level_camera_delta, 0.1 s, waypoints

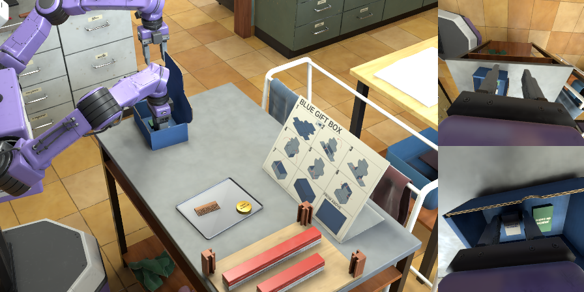R -206 1122 1450, 0 100 0, -42 0 91, 48. L -230 975 1669, 0 100 -2, 91 1 42, 49. Base. Camera 1140, -1 63 77, 100 1 0

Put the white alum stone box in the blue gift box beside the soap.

R500498500500500500501 L500501500500498501500 B500500500
